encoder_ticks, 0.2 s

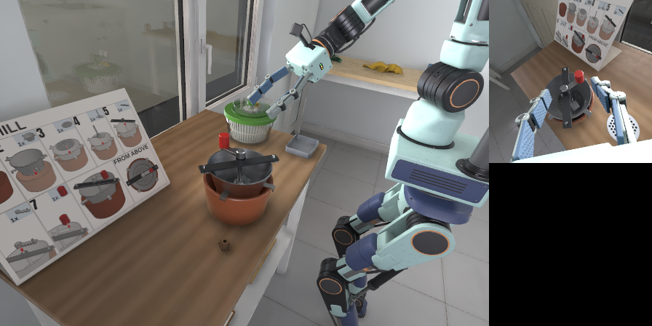R joints -36 1 -19 139 95 29 57, 429 262 287, 43 63 -64, 83 -56 1, 80. Torso joints 378. Base. Camera 176 896 547, 35 -76 -55, -88 -46 8
1634,2056,1828,3630,3128,2373,2691,80,378,0,0,2048

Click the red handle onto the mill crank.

1641,1996,1826,3661,3054,2365,2751,80,378,0,0,2048
